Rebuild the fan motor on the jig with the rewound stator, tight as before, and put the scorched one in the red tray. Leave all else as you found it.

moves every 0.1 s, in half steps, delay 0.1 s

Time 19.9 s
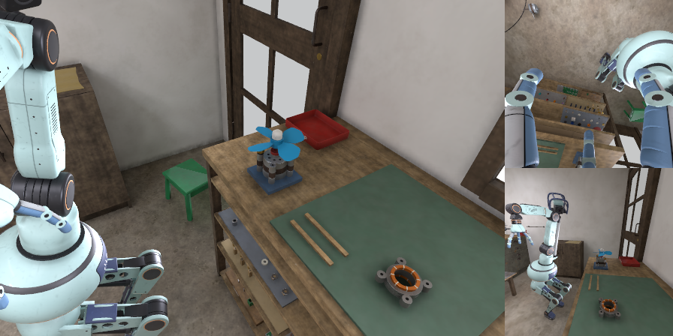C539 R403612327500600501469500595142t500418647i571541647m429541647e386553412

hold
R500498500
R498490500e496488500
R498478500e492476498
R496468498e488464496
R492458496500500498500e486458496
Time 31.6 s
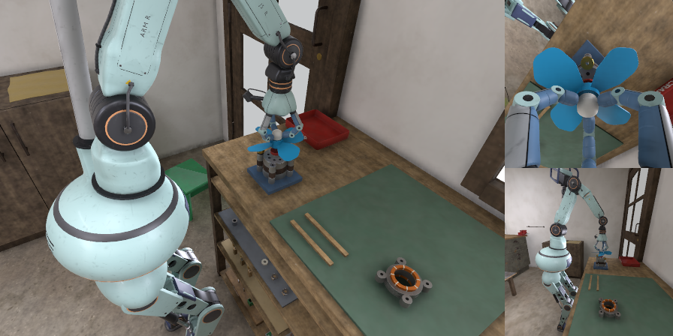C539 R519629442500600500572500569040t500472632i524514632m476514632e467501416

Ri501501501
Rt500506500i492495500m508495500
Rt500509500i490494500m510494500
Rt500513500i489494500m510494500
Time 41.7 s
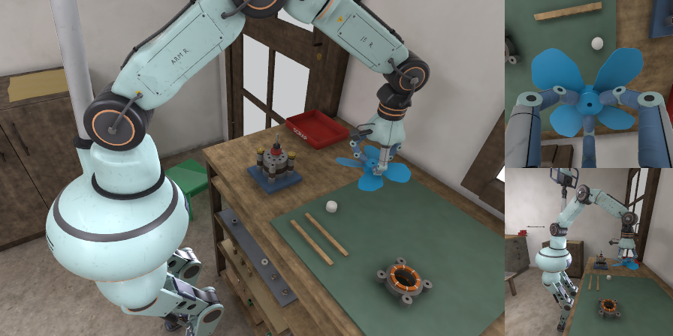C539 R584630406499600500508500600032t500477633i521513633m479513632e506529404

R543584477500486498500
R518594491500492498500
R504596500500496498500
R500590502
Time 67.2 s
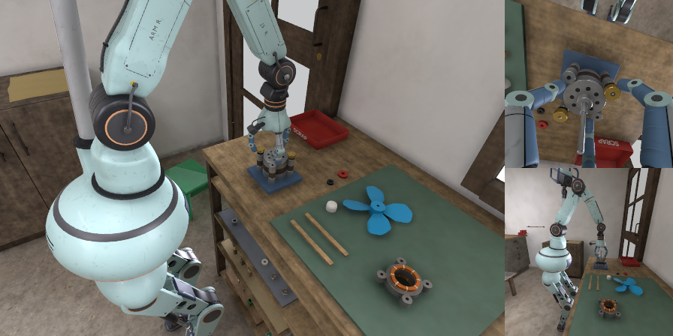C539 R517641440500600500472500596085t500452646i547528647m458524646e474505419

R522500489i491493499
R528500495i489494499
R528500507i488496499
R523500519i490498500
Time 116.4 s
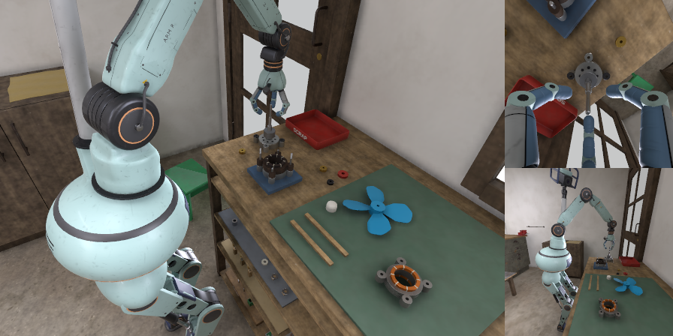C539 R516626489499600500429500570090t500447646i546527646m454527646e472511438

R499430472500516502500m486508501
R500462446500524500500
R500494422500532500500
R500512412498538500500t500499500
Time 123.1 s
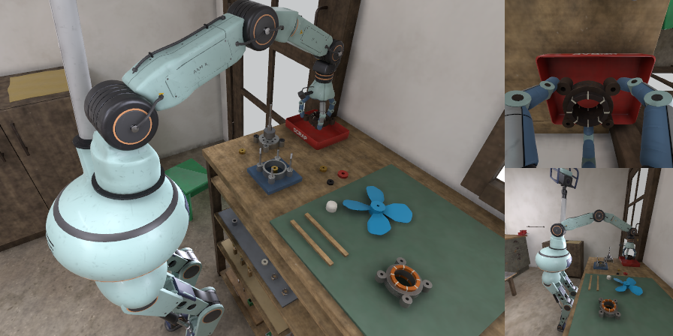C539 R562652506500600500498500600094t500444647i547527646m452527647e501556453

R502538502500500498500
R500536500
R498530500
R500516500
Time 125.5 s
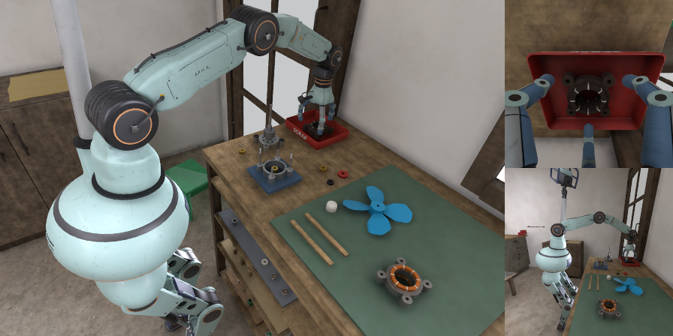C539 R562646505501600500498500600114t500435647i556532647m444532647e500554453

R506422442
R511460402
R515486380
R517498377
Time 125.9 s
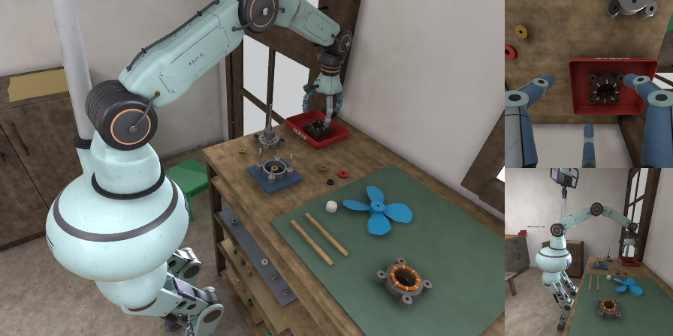C539 R565638484501600501498499600113t500435647i556532647m444532647e499539442

R514502376
R514502376
R514502376498498502500
R514502376
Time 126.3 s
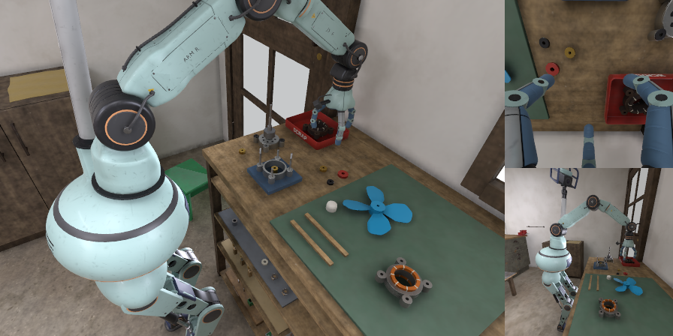C539 R568638461500600501497499600113t500435647i556532647m444532647e500531429

R514502376
R514502376
R515502378
R515502378
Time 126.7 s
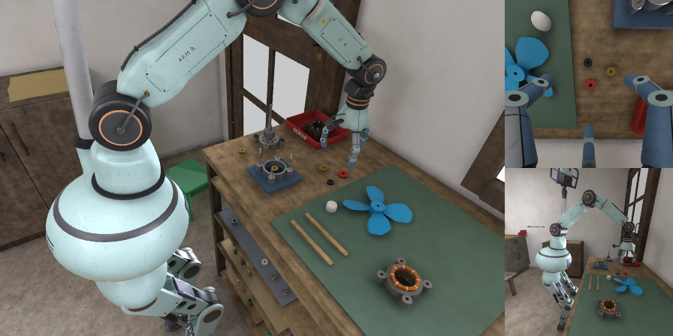C539 R572639431500600501497499600113t500435647i556532647m444532647e502527417

R514502376
R514502376
R514502376
R514502376
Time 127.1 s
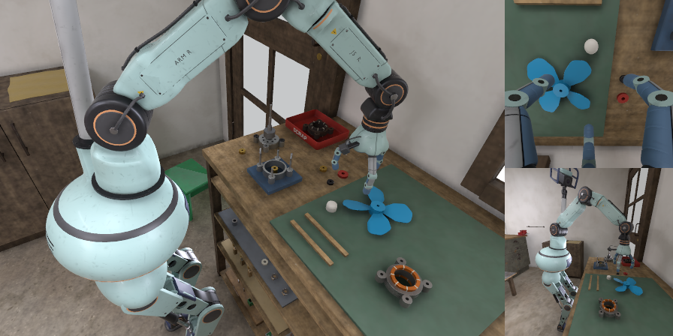C539 R576639404500600501497499600113t500435647i556532647m444532647e504527405

R515502378
R514502376
R515500378
R514502376
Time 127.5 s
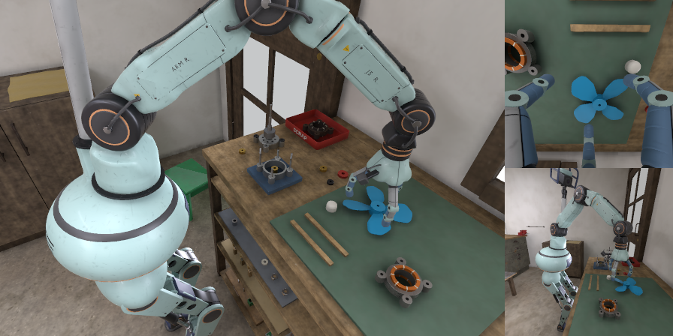C539 R579639380500600501497499600113t500435647i556532647m444532647e507530392

R515502378498498500500
R514502376
R515504380
R513510388
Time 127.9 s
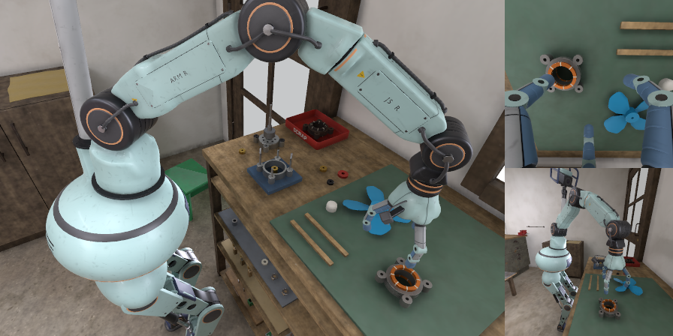C539 R583640354499600500496500600113t500435647i556532647m444532647e510537378

R508528428
R503542470
R502530496
hold
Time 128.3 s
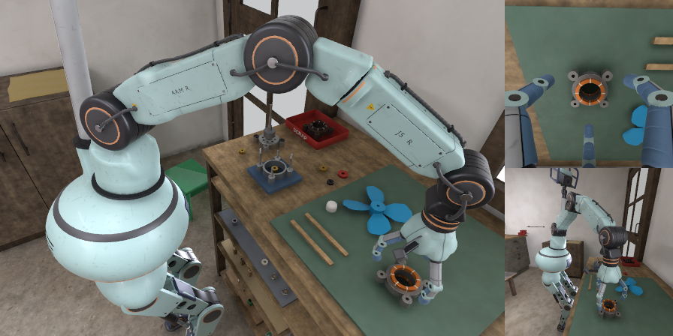C539 R584646344499600500496500600113t500435647i556532647m444532647e512544373

hold
hold
hold
R498526504500502500500
R496552506
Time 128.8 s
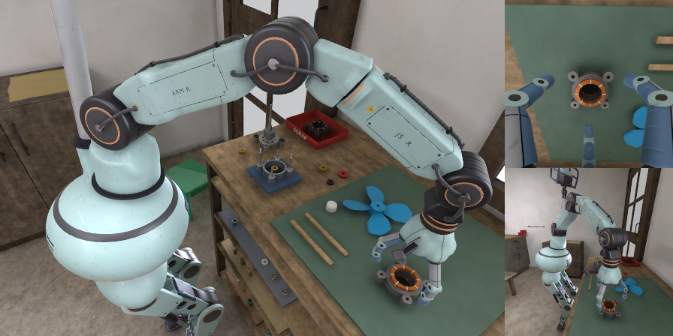C539 R584648344500600500497500600113t500435647i556532647m444532647e513545373

R498562504
R500556502
R500534500
hold
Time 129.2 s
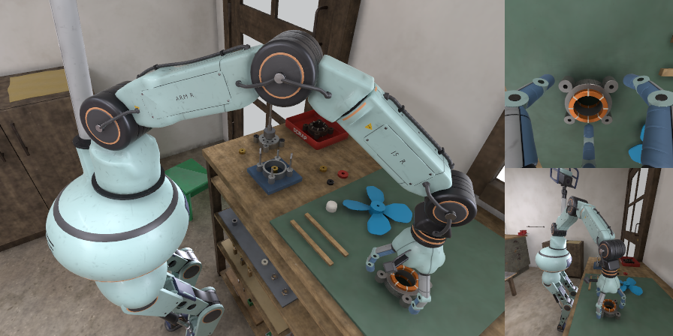C539 R584659345499600500497500600113t500435647i556532647m444532647e515551372

hold
hold
Rt500506500i495497500m505497500
Rt500512500i490494500m510494500
Ri490494500m510494500
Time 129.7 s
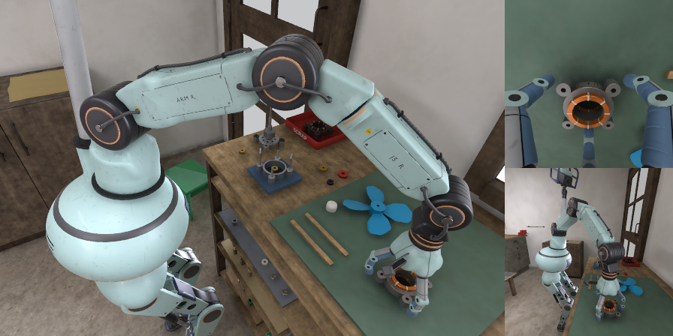C539 R584659345500600500497500600103t500441647i552530647m448530647e515551372

Rt500507500i490494500m510494500
Rt500498500i495498500m505497500
Rt500508500i484491499m517490499
Rt500518499i473485496m528484496
Rt500521498i471484495m530483495
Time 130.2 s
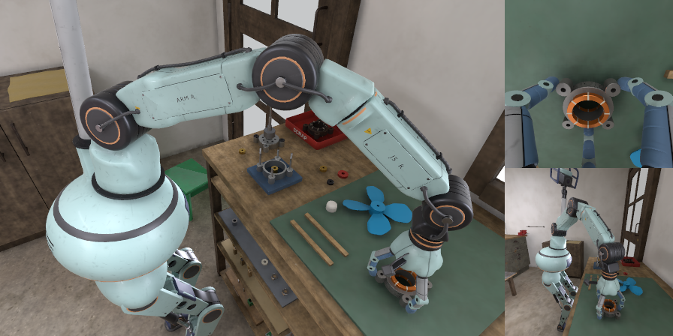C539 R584659345500600500497500600094t500443647i547527647m452527647e515551372

R500496500
R500478500
R496458504i473484495
R479444531
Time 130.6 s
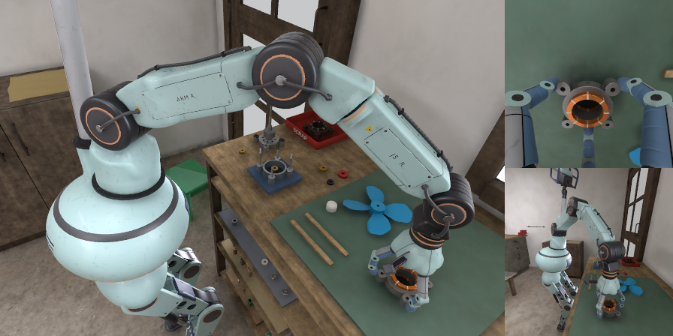C539 R583655345499600500497500600094t500443647i547526647m452527647e514548373

R458442561
R442450586
R435462596
R433468600
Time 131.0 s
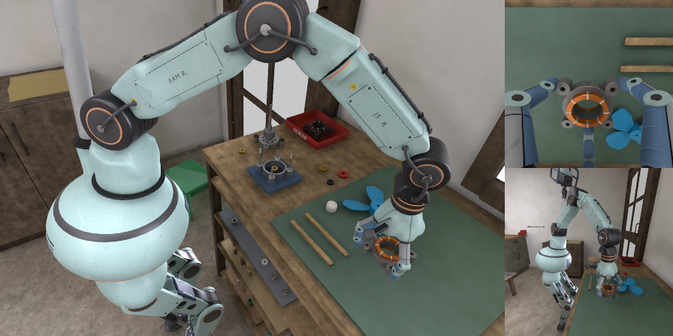C539 R572646361500600499497501600094t500443647i547526647m452527647e506530383

R433468600
R431466602t500521498m527483495
R433468600
R433468600
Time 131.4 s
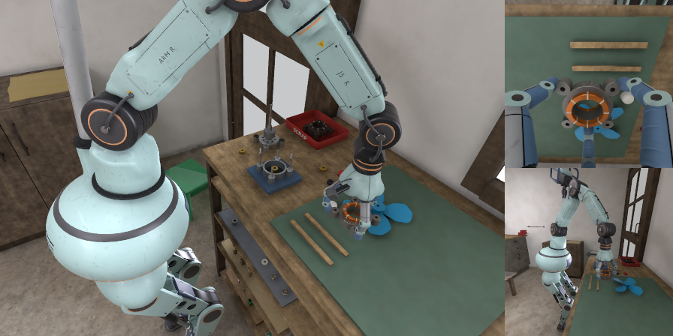C539 R555639385500600499497501600094t500443647i547526647m452526647e495516395

R433468600
R433466600
R433468600
R433468598502502500500i474483494m528483494
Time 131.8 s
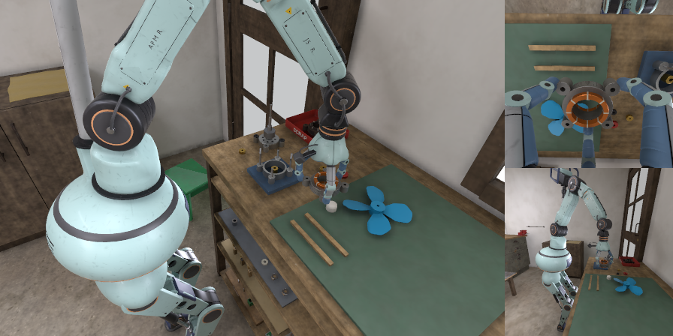C539 R540633407500600499498501600094t500443647i547526647m452526647e483507404

R433468600
R433468598
R433468602
R435470598
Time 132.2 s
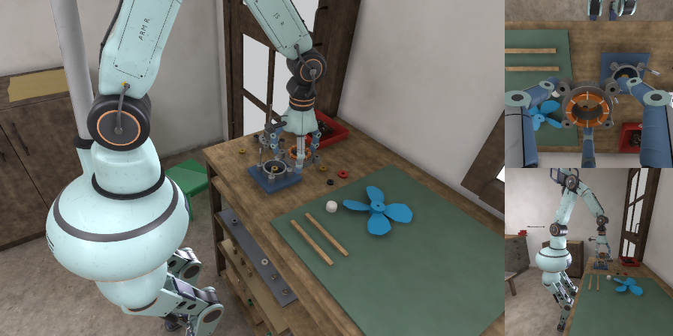C539 R527627425501600499498501600094t500443647i547526647m452526647e469501411

R439476594
R456506565502500502500
R477534539
R492546516
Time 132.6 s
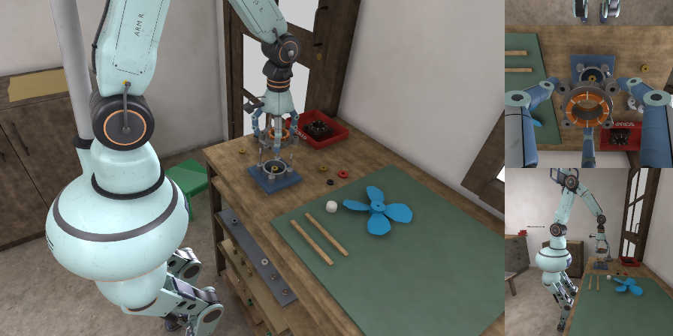C539 R516629440500600499498501600094t500443647i547526647m452526647e466500415

R500538504
R500520500
hold
R500496500i474483495m527483495
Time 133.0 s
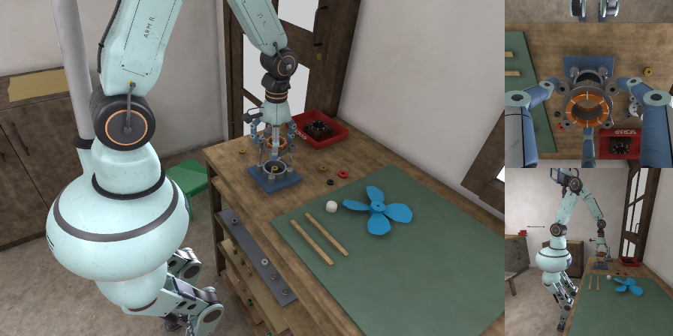C539 R516634440499600500498500600094t500443647i547526647m452526647e470502417

hold
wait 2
R500498502
R500500504498500500500
R500504502m526482495
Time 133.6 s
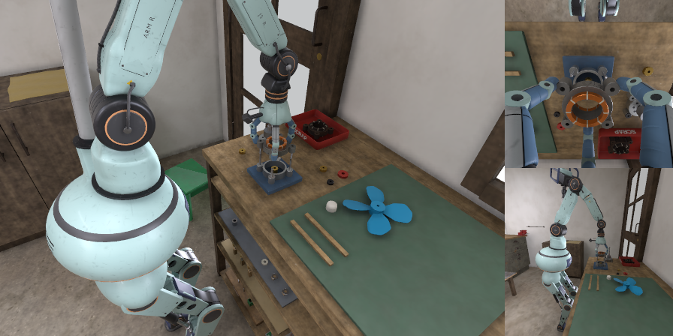C539 R516635441499600499498501600094t500443647i547525647m452526647e470502418

R500506500
R500506500
R498506500
R498506500
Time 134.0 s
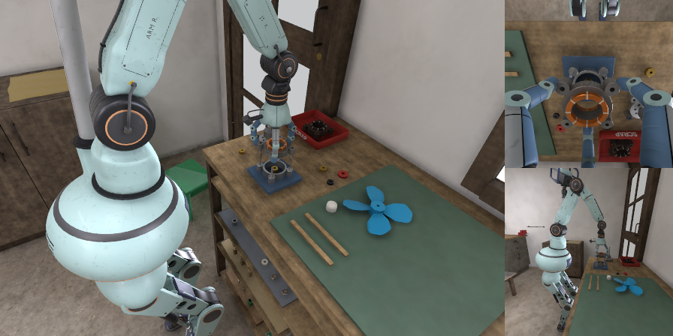C539 R516637441499600499498501600094t500443647i547525647m452526647e472503418

R500502500
Ri475482494
hold
hold
R500510500
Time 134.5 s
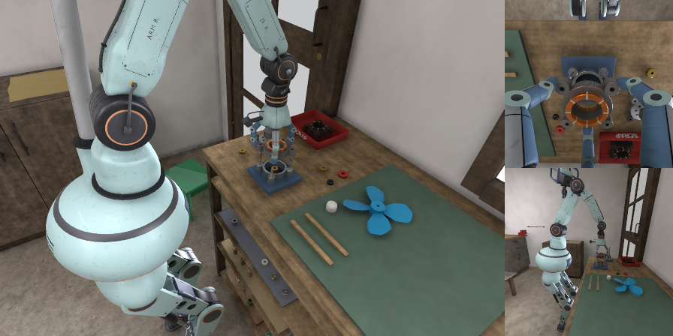C539 R516638441499600499498501600094t500442647i547525647m452526647e472504419

R500524500
R498532500
R498532500
R498534500
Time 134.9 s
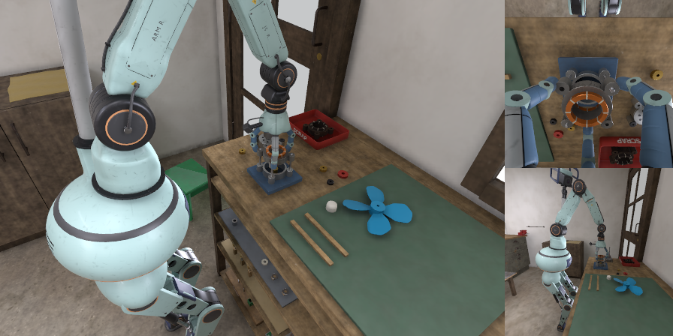C539 R516645441499600499498501600094t500442647i547525647m452526647e477507421

R500534500
R500530500
R500524498
R500512498
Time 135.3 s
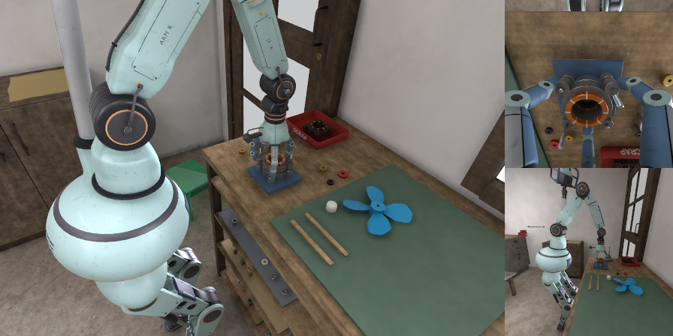C539 R516652441499600499498501600094t500442647i547525647m452525647e482511424

R498502500
Ri475482495m525482495
R500500500500500500500
hold
R500502500t500517499i481487497m519486497
Rt500506500i493496500m507495500
R500500500t500499500i501501500m499501500
R500498498t500497500i503502500m497502500
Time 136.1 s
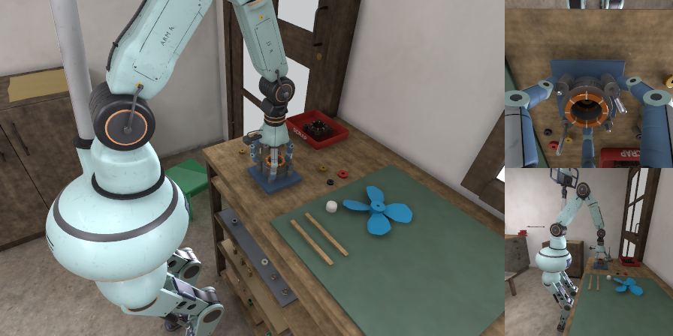C539 R516652441500600499498501600096t500440647i548525647m451526647e482511424

R500492498t500496500i504502500m496502500
R500474500t500496500i506504500m496503500
R500452500t500499500i504504500m497503500
R498434500t500501500i502503500m499503500
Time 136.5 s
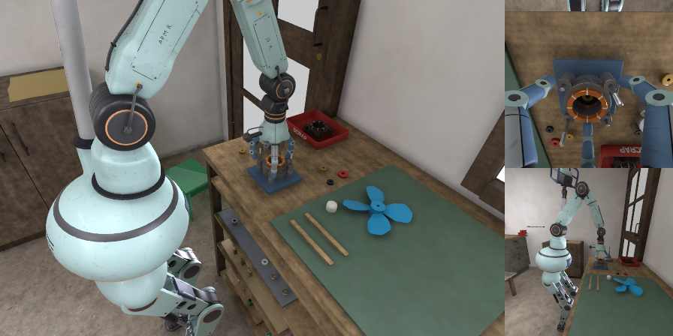C539 R516645441500600499498501600107t500437647i554529647m447529647e479508422

R498428500t500502500i500502500
R500440500
R502456500
R502478500
